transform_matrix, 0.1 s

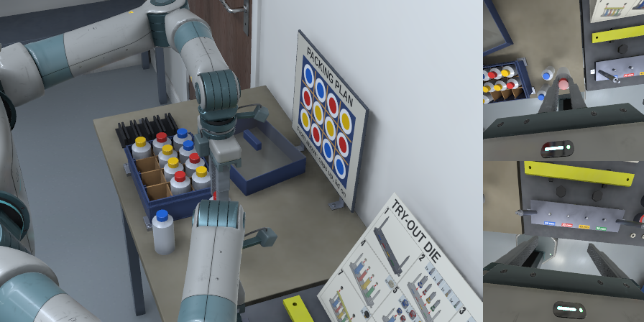R 417 -317 215, 0 0 -100, 0 -100 0, 128. L 509 -3 235, 0 0 -100, 5 -100 0, 25. Base. Camera 210 -1056 1228, 24 73 -64, 95 -30 1
right matrix: 1.000 0.000 -0.003 0.417 0.000 -1.000 0.003 -0.317 -0.003 -0.003 -1.000 0.215; gripper: 0.128
left matrix: 0.999 0.048 0.004 0.509 0.048 -0.999 -0.001 -0.003 0.004 0.001 -1.000 0.235; gripper: 0.025
base: 0.000 0.000 0.000

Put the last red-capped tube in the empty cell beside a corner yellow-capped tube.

right matrix: 1.000 0.000 -0.003 0.417 0.000 -1.000 0.001 -0.315 -0.003 -0.001 -1.000 0.216
left matrix: 0.999 0.048 0.000 0.489 0.048 -0.999 0.000 0.064 0.000 0.000 -1.000 0.245; gripper: 0.021
